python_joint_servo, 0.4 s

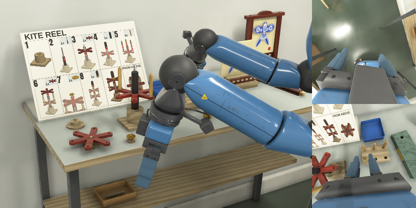R joints 17 0 109 -27 -77 -139, 491 -447 130, 34 -57 -75, -86 -51 0, 28. L joints -5 15 104 1 -104 -3, 561 171 154, 26 -4 -97, -14 -99 0, 94. Torso joints 687. Base. Camera 525 1033 675, 2 -92 -40, -100 -3 1
right.servo_j([0.298, 0.005, 1.897, -0.480, -1.345, -2.428])
right.gripper.move(0.028)
left.servo_j([-0.084, 0.260, 1.813, 0.020, -1.809, -0.051])
left.gripper.move(0.094)
torso.move(0.687)
base.move(0.000, 0.000, 0.000)

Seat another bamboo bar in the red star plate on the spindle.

right.servo_j([0.303, 0.007, 1.866, -0.480, -1.318, -2.419])
